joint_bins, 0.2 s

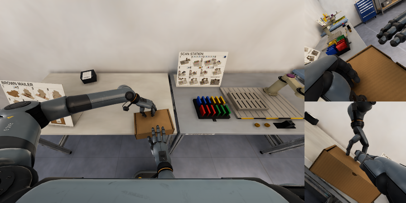R joints 1 43 -89 123 -64 -81 97, 284 -26 78, 46 3 -89, 88 7 46, 28, tips 58 103 74, 33 143 97, 6 153 102, -22 144 97. L joints 53 54 -70 107 98 -44 -33, 475 24 101, -13 -10 -99, -11 99 -9, 29, tips 21 -24 124, 26 -70 125, 6 -70 124, -15 -70 121. Torso joints 724. Base. Head 0 51. Camera 123 0 673, 63 0 -78, 0 -100 0

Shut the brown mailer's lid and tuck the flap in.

128 128 128 128 128 128 128 74 128 128 128 128 128 128 128 128 128 128 128 128 130 121 133 113 139 117 112 87 127 128 127 128 128 128 128 128 128 128 128 128 128 128 128 128 128 128
